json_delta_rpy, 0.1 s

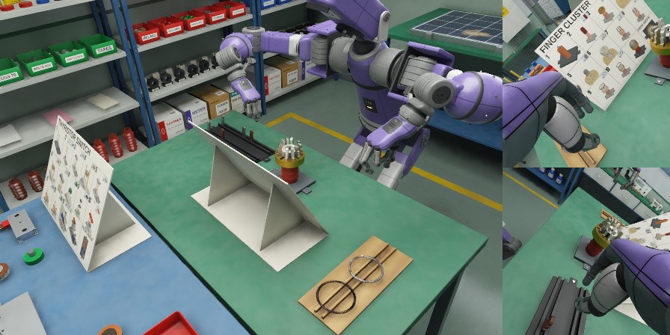R 409 -231 139, 0 1 -100, 11 99 1, 11, tips 15 28 125, 16 65 125, 7 43 74, -10 40 66. L 439 305 204, 1 0 -100, -90 43 -1, 33, tips 15 -22 124, 24 -71 125, 6 -71 125, -10 -40 66. Base. Camera 1175 740 794, -49 -65 -58, -76 64 -7

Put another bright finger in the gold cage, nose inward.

{"right": {"position": {"x": -3.6, "y": -20.6, "z": -12.4}, "rotation": {"roll": 0.0, "pitch": 0.3, "yaw": 1.5}, "grip": 0.12}}
